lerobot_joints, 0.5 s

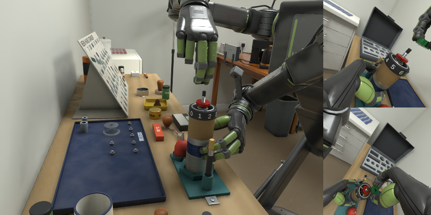R joints 99 24 -84 85 96 -64 1, 528 14 234, 1 -1 -100, 48 88 0, 19, tips 16 29 124, 24 63 125, 7 63 125, -10 42 56, -22 41 51. L joints 90 -1 -127 103 31 -109 -143, 519 25 75, 90 -23 -37, -25 -97 1, 47, tips 15 -16 124, 24 -79 126, 6 -79 125, -10 -43 56, -22 -42 50. Torso joints 367. Base. Camera 859 405 350, -49 -80 -35, -86 51 3
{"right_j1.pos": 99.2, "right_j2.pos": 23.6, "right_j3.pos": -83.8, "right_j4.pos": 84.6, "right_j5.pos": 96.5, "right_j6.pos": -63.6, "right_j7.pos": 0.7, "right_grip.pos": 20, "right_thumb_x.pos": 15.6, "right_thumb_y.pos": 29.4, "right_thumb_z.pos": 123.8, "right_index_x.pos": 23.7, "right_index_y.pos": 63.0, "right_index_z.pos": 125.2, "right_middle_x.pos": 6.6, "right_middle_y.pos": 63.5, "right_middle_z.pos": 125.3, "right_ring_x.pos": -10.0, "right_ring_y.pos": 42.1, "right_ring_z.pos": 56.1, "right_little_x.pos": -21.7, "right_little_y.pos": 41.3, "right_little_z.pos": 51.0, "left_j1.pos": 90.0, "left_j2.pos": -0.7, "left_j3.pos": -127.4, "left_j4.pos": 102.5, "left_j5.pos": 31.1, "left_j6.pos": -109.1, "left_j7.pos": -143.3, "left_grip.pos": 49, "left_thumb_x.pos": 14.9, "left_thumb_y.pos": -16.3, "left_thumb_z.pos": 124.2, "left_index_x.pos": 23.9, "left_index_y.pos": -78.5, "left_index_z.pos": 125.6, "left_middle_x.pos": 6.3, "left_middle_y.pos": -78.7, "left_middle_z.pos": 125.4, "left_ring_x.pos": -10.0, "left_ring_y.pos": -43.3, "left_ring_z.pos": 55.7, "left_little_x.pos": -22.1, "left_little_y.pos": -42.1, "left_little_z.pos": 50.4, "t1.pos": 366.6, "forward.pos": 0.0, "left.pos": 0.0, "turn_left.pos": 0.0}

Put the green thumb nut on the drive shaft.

{"right_j1.pos": 98.0, "right_j2.pos": 22.8, "right_j3.pos": -83.9, "right_j4.pos": 85.8, "right_j5.pos": 95.8, "right_j6.pos": -62.7, "right_j7.pos": 0.4, "right_grip.pos": 5, "right_thumb_x.pos": 16.5, "right_thumb_y.pos": 44.4, "right_thumb_z.pos": 119.2, "right_index_x.pos": 22.4, "right_index_y.pos": 55.2, "right_index_z.pos": 122.9, "right_middle_x.pos": 6.2, "right_middle_y.pos": 54.5, "right_middle_z.pos": 121.9, "right_ring_x.pos": -10.5, "right_ring_y.pos": 41.6, "right_ring_z.pos": 56.7, "right_little_x.pos": -21.1, "right_little_y.pos": 40.4, "right_little_z.pos": 51.6, "left_j1.pos": 90.0, "left_j2.pos": -0.7, "left_j3.pos": -127.4, "left_j4.pos": 102.7, "left_j5.pos": 31.0, "left_j6.pos": -109.2, "left_j7.pos": -143.2, "left_grip.pos": 34, "left_thumb_x.pos": 17.4, "left_thumb_y.pos": -47.3, "left_thumb_z.pos": 116.3, "left_index_x.pos": 22.2, "left_index_y.pos": -61.7, "left_index_z.pos": 122.6, "left_middle_x.pos": 5.9, "left_middle_y.pos": -62.0, "left_middle_z.pos": 120.8, "left_ring_x.pos": -10.3, "left_ring_y.pos": -42.8, "left_ring_z.pos": 55.3, "left_little_x.pos": -21.6, "left_little_y.pos": -41.6, "left_little_z.pos": 50.8, "t1.pos": 366.6, "forward.pos": 0.0, "left.pos": 0.0, "turn_left.pos": 0.0}
